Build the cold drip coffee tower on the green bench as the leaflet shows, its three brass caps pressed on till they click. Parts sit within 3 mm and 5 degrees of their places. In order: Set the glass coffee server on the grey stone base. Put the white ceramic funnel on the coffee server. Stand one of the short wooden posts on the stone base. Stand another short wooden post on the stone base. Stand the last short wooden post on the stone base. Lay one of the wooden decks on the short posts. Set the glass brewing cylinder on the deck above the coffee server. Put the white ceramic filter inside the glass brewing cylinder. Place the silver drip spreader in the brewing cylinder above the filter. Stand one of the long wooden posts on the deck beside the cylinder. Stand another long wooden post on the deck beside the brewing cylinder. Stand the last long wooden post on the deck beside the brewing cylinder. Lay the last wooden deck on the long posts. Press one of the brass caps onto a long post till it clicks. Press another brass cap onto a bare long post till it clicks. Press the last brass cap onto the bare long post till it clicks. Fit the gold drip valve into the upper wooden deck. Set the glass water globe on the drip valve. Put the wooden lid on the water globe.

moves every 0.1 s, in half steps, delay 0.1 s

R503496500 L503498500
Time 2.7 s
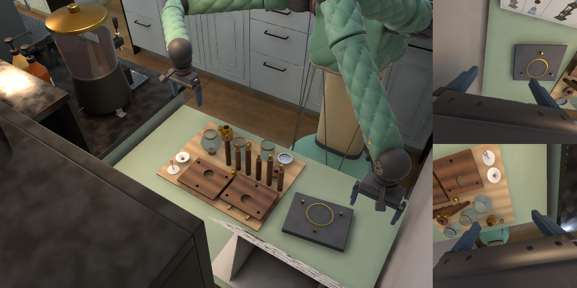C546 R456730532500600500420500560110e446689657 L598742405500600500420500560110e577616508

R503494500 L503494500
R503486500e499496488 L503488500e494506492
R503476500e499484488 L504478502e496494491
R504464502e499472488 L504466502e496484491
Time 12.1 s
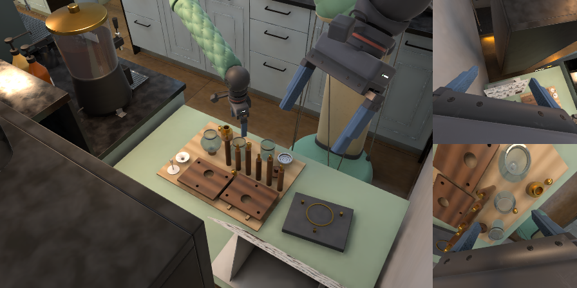C546 R504747511500600500473500596110e451627606 L527600351451581467451506587110e591555493

R503494500500500500494
R503500500
R503530500
R504564502501500502494
R502572503
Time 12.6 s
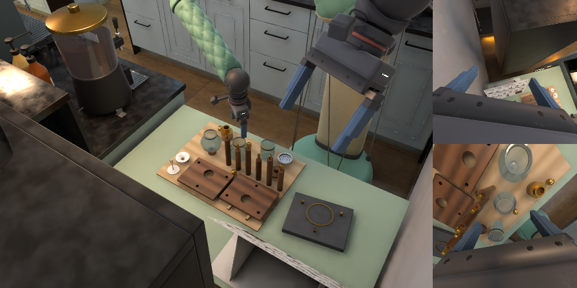C546 R504754511500600500473500596098e452631604 L527600351451581467451506587110e591555493

R501558502498500501494
R501530502
R504508502500500500494
hold
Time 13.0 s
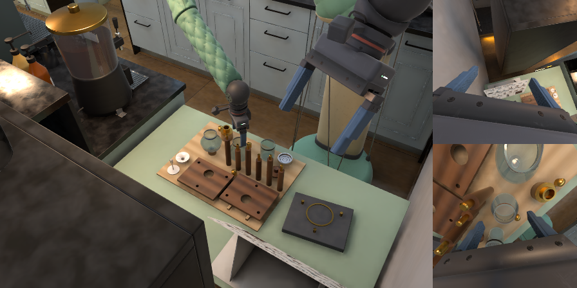C546 R504763511500600500473500596086e452636603 L527600351451581467451506587110e591555493

R504496502500500500494
hold
R503498500500500500494
R499510498e507512483
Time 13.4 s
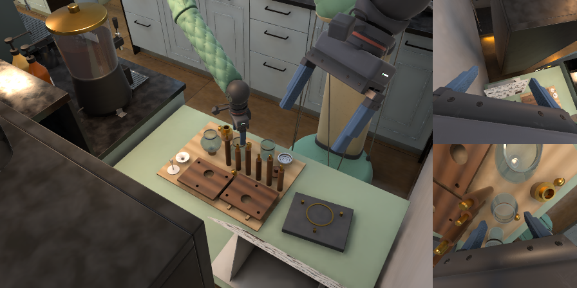C546 R504763511500600500473500596074e452636603 L527600351451581467451506587110e591555493

R494532499e509520479
R493544500
R498542501
R501528502
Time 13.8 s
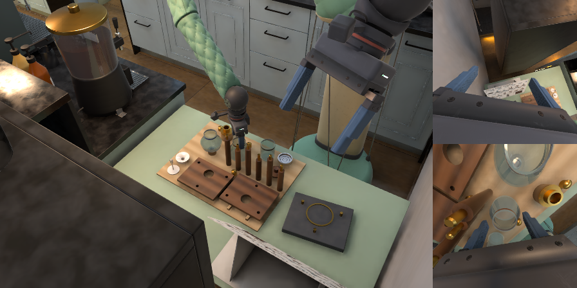C546 R503771511500600500473500596074e454640600 L527600351451581467451506587110e591555493

hold
hold
R503496500498500501494
hold
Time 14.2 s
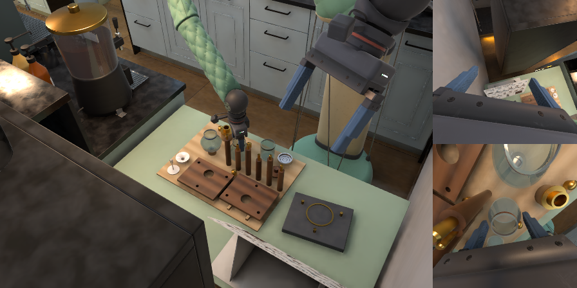C546 R503773511500600500473500596074e454641600 L527600351451581467451506587110e591555493

hold
R503496500501500502494
hold
R503496500500500500494
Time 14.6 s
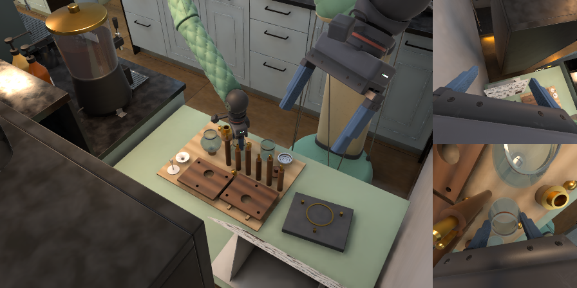C546 R503773511500600500473500596062e454641600 L527600351451581467451506587110e591555493

hold
R504498502500502500494
hold
R503498500500500500494
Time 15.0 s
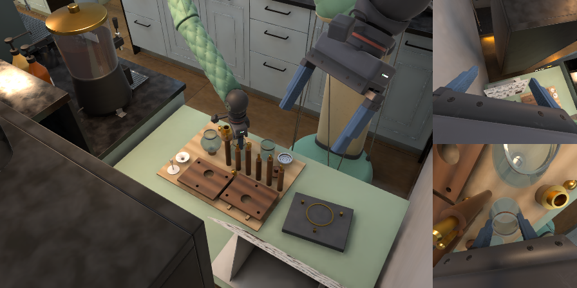C546 R503773511500600500474500597051e454641600 L527600351451581467451506587110e591555493

hold
hold
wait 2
R503472500
R504446502
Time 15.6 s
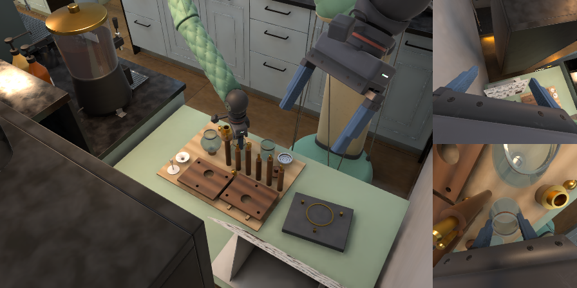C546 R503773511500600500473500596051e454641600 L527600351451581467451506587110e591555493

R509416499
R517402496e496454501
R532396487e501448484
R550410481
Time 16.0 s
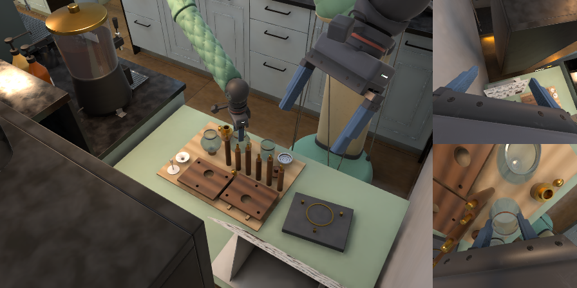C546 R505755510500600499474501596051e452630603 L527600351451581467451506587110e591555493

R574436469
R589464456
R596486449
R596498446e545522404
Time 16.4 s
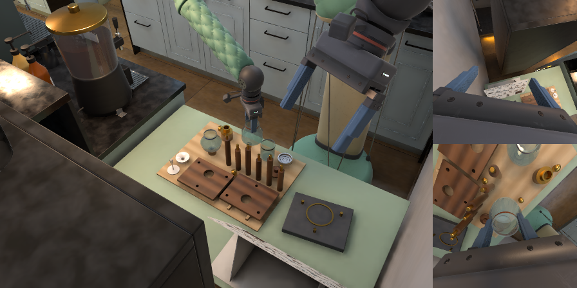C546 R521744503500600500473500596051e457627590 L527600351451581467451506587110e591555493

R592504446e547520407
R589504442
R585504437
R585502429
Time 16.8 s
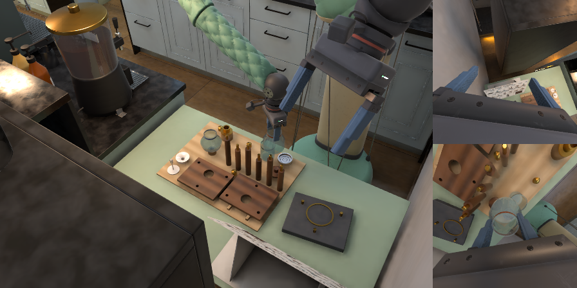C546 R537745492500600500474500596051e464630576 L527600351451581467451506587110e591555494

R576502424
R571504417e569524414
R562502411e573524416
R555502409
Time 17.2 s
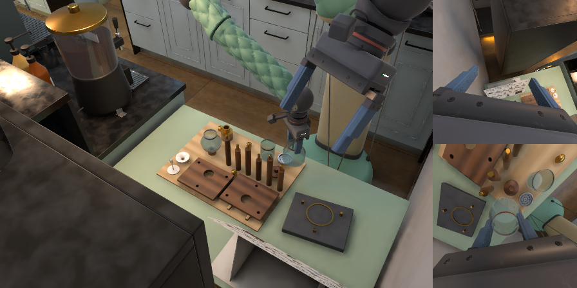C546 R555746473500600500473500596051e481634554 L527600351451581467451506587110e591555494

R546502406
R539504403
R532506401
R527512400
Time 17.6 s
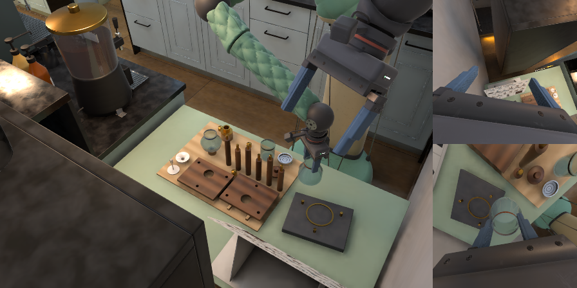C546 R565748452500600501473499596051e495640541 L528601351451581467451506587110e591555494

R522522403
R515530411
R509538440
R503538466
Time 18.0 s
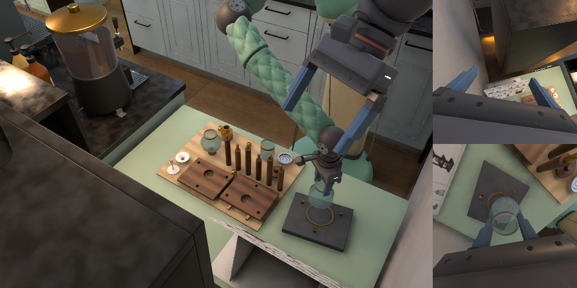C546 R569754432500600501474499596051e511648531 L528601350451581467451506587110e591555494

R497524490
hold
R496496505
hold
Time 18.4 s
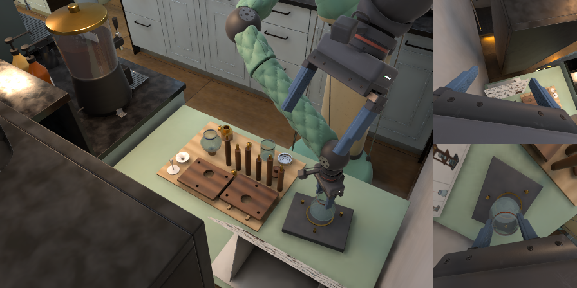C546 R569759429500600500473500596051e513651531 L528600351451581467451506587110e591554494

hold
hold
R500496503
R496496505
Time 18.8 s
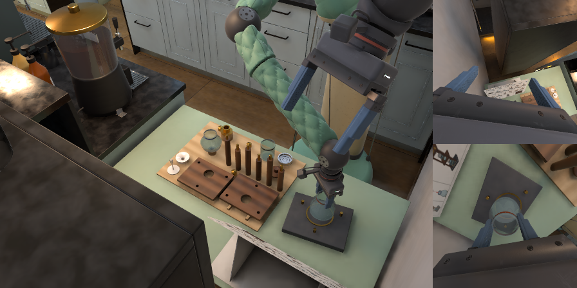C546 R569759429500600500473500596051e513651531 L528601351451581467451506587110e591555494

hold
hold
hold
hold
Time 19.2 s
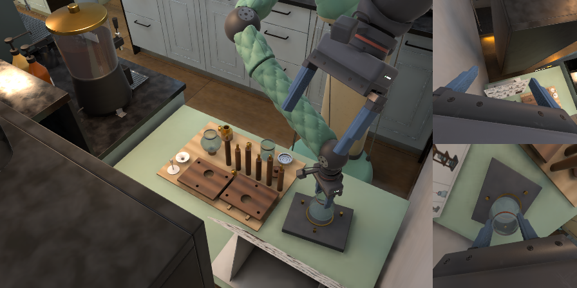C546 R569759430500600500473500596051e512651531 L528600351451581467451506587110e591555494

R502508506
R501520509
R503524510
R503522510
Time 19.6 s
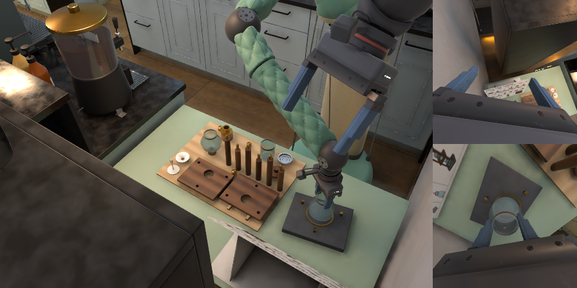C546 R569762430500600500473500596051e513653531 L528601351451581467451506587110e591555494

R503520510
R501516509
R500512507
R501510504
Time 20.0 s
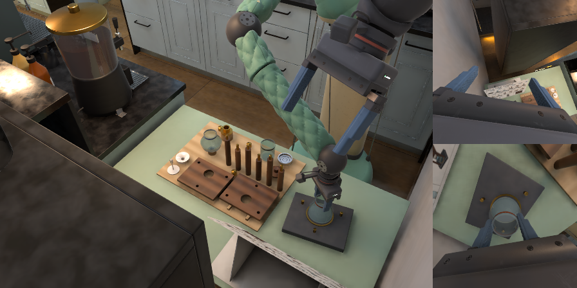C546 R569767432500600500473500596051e513656532 L528600351451581467451506587110e591555494

R500506503
hold
hold
R500500503500500500519
hold
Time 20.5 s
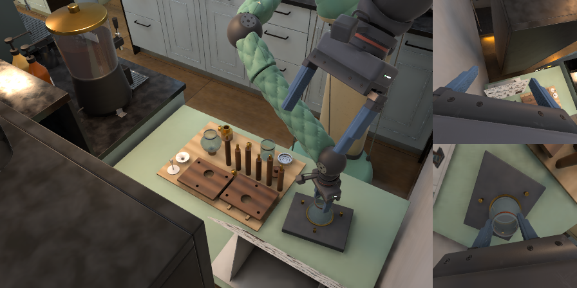C546 R570769432500600500473500596051e514657532 L528600351451581467451506587110e591555494

hold
hold
hold
hold
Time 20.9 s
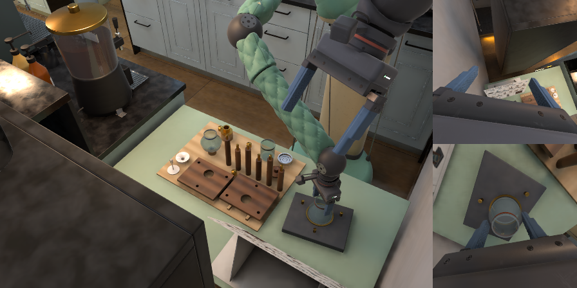C546 R569769432500600500473500596070e514657532 L528601350451581467451506587110e591555494

R500480503
R498454504
R491428509
R478410518
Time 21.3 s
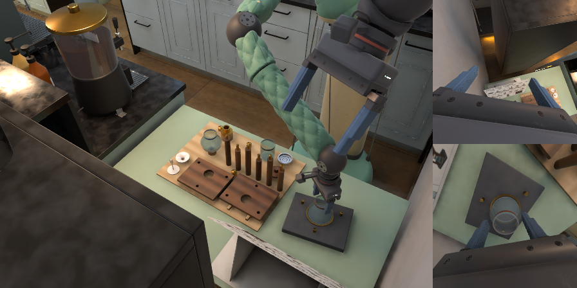C546 R569764432500600500473500596070e511652532 L528600351451581467451506587110e591555494

R458406530e452448519
R436422541
R420442550
R413462557
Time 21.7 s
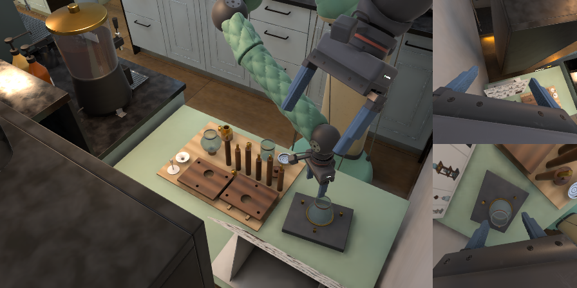C546 R559746438500600500473500596070e496639540 L528600351451581467451506587110e591554494

R408474561
R407484562
R407492559
R405496560e447496557
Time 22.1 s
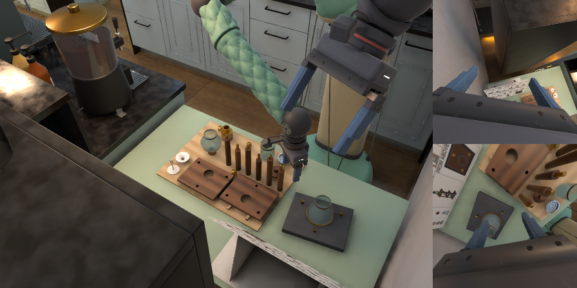C546 R539742450500600500473500596070e481635554 L527601351451581467451506587110e591555494

R408500561
R405500560
R405502560
R405500560
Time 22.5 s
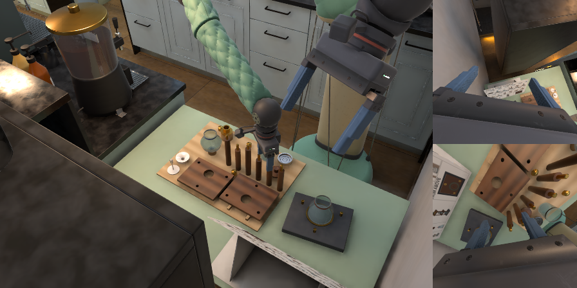C546 R522742461500600500473500596070e471633565 L527600351451581467451506587110e591555494

R407500562
R408500561e465504562
R410502560e471504555
R407502559e471506560
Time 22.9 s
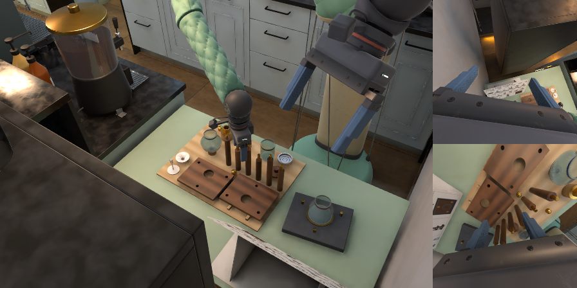C546 R499743475500600500473500596070e459631585 L527600351451581467451506587110e591555494

R410504557e477512553
R410506557e480514551
R407510559e482516550
R410518560e484518546
